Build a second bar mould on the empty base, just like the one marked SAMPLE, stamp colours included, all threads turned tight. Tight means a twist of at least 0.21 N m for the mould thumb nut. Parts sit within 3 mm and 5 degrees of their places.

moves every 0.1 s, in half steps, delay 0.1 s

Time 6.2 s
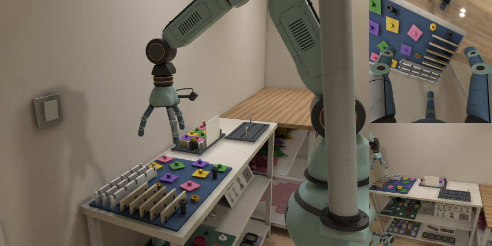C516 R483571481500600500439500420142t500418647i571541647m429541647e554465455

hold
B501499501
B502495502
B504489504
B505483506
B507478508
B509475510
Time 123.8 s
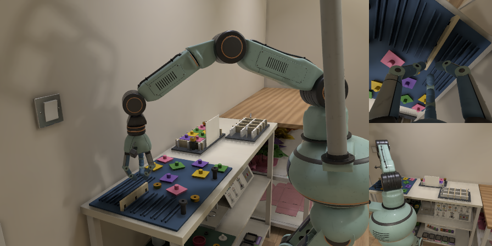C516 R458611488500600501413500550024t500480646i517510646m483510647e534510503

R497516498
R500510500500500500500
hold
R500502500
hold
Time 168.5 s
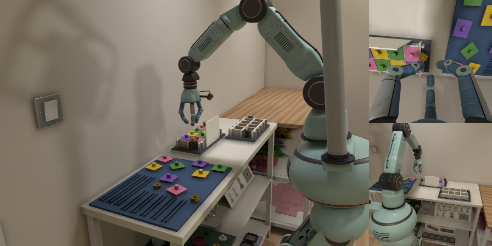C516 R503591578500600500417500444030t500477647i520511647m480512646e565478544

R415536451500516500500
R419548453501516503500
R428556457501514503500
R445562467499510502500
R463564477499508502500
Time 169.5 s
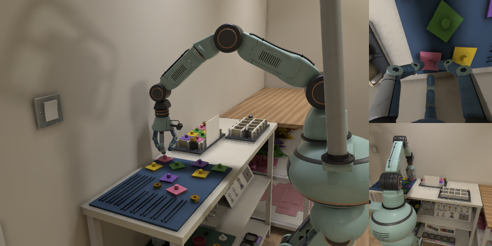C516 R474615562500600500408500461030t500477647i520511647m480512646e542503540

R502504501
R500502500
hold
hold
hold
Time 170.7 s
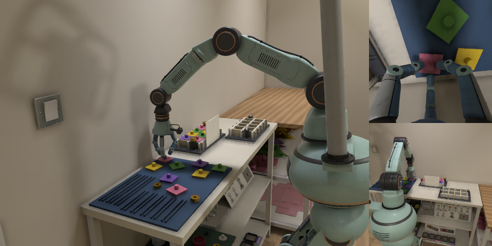C516 R474620562500600500408500461029t500478647i520511647m481511646e540506541

R500508500t500505500i495497500m504497500
Rt500505500i495497500m504497500
Rt500505500i495497500m504498500
Rt500505500i495497500m504498500
Rt500502499i496498498m503498499
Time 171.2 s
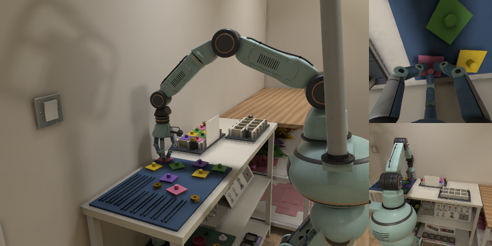C516 R474622562500600500408500461014t500485647i513507647m486508647e540507541

Rt500508496i489494493m510494494
Rt500513492i482490488m517490489
Rt500515491i481489487m519490487
Rt500514492i482489488m518490488
Rt500511494i485490491m515492491
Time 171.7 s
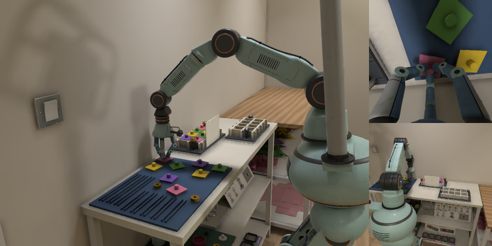C516 R474622562500600500408500461010t500487646i510507646m488506646e540507541

R500498500t500509496i488492493m513494493
R500492500
R500486500
R500474500t500510495
R502464501
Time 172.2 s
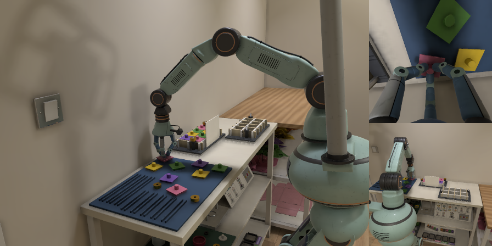C516 R474620562500600500408500461011t500487646i511506646m488506646e540506541

R510448508498498499500
R517434519
R533426532
R547426547500498500500
R559434558t500511495i487491492
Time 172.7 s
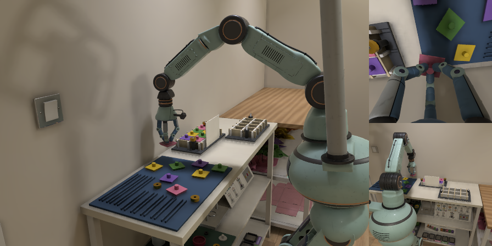C516 R480603567500600500408499460011t500487646i511506646m488506646e547496541

R566446566501496498500t500512494i485490491m515493491
R570458571501496498500t500511495i487491492m514494493
R574466573499496497500t500512494i485490491m515493491
R577472575499496497500t500510495i487491492m513494493
R577478575500496500500t500512494i485490491m515492491
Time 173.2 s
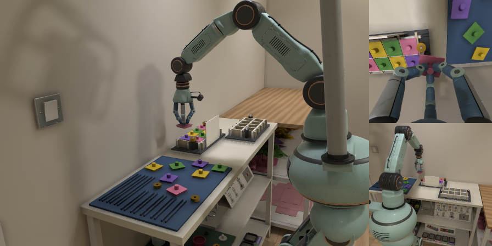C516 R499590586500600500410500456010t500487646i511506646m488507646e561483547

R576482577500496500500t500513493i485490489m516492490
R577486575501496498500
R576490577501496498500t500514492i483488488m518491489
R576492577501496498500t500512493i485490490m516492490
R578492578501496498500t500511494i487491492m514493492
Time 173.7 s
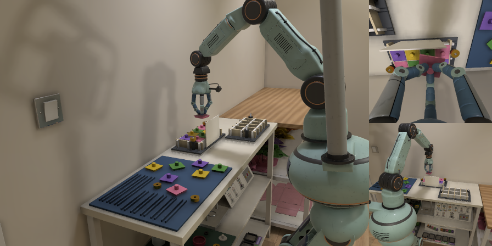C516 R521586607499600499412499453010t500487646i511506646m488506646e572478554

R578492578501496498500t500510495i488491493m513494493
R579494576503496499500i489492493m512494493
R578494578502496501500t500511495i486491492m514493492
R578496578500496500500t500510495i488492493m512494493
R580500579501496498500
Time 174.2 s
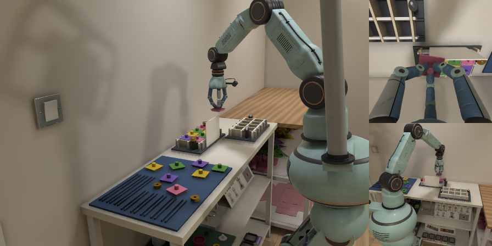C516 R542584629499600500414499449010t500487646i511506646m488507646e581479563

R578502578501496498500
R579502576501496498500t500511494i486490491m514493492
R579506576501496498500t500510495i487491492m513494493
R578510578502496501500i488492493m512494493
R578516578502496501500t500511495i486491492m514493492
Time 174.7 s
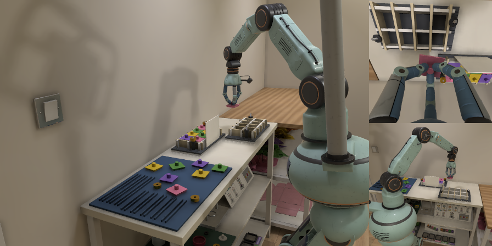C516 R564585650500600500416500446010t500487646i511506646m488507646e589484575

R576522577t500510495i487491492m513493493
R574532573501496498500t500512494i485490491m515492491
R569540568t500513493i484489489m517491490
R557552557503496499500t500514492i483488488m518491489
R543560542
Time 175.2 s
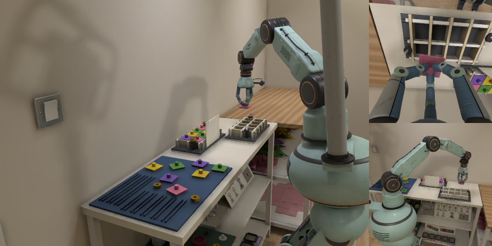C516 R585593670500600500418499443010t500487646i511506646m488506646e598498589

R524558523i483489489
R510550510
R503536504
R500522500500500500500
R498510499
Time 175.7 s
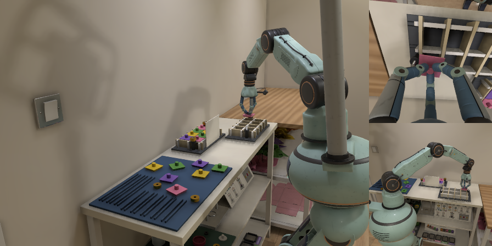C516 R590607675500600500418500442010t500487646i511506646m488507646e600508596

R500504500
hold
hold
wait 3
R498500499500498500500
R498502499500496500500
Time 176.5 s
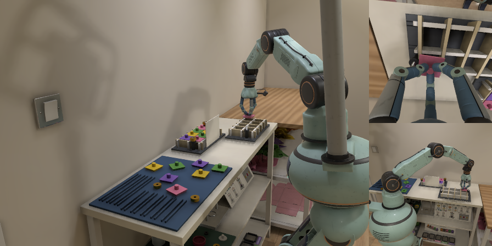C516 R590608675500600500419500442010t500487646i511506646m488507646e600509596

R498502499502494501500
R498504499502492501500
R498504499500490500500
R498504499500492500500
R497506501
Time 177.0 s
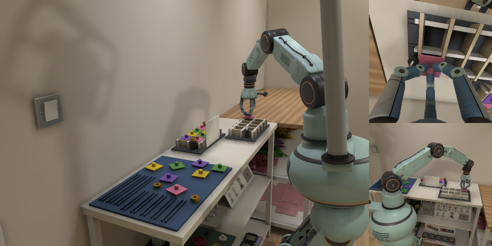C516 R589609674499600501423500436010t500487646i511506646m488507646e600509596

R500508500500498500500
R500510500
R500510500
R500510500
R500510500
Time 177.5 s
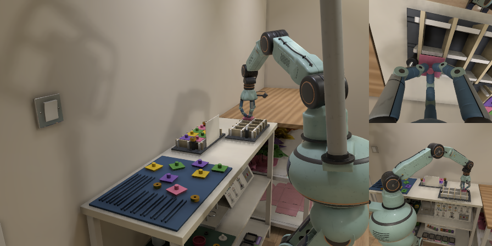C516 R589611675499600501424500435010t500487646i511506646m488507646e600510597

R500510500
R500508500
R500506500
hold
hold
Rt500507497i491494495m509495495
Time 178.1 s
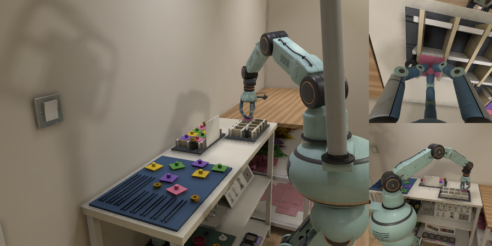C516 R589613675499600501424500435011t500487646i511506646m488507646e600511597

R500500500t500501500i499500500m501500500
Rt500498500i502501500m498501500
R500500500t500496500i504502500m497502500
Rt500494500i506504500m495503500
Rt500493500i507504500m494503500
Rt500496500i504503500m496502500
Ri502501500
R500498500
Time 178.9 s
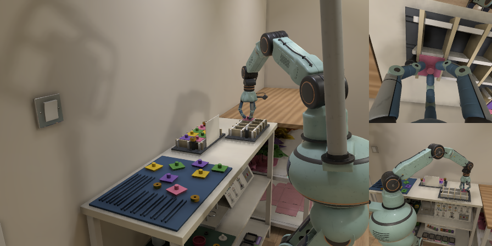C516 R589613675499600501424500435026t500479646i518511646m482510646e600511597

R500492500
R500482500t500498500i501501500m499501500
R500466500
R499454497
R492446486i501500500
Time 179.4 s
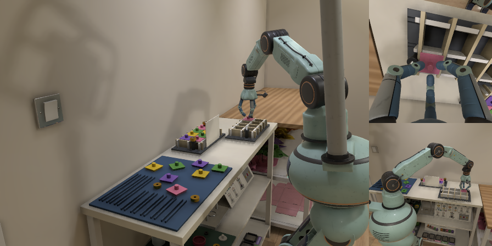C516 R589609675499600501424500435029t500478646i519511646m481511646e600509596

R482442471
R469446448
R458454428
R450464417
R447474411
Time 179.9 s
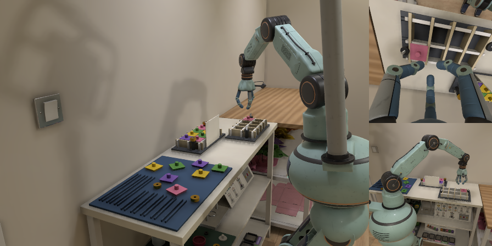C516 R582594664499600502424500435030t500477646i520511646m480511646e597494586

R448484409
R448490409
R444494407
R444496407
R446498408
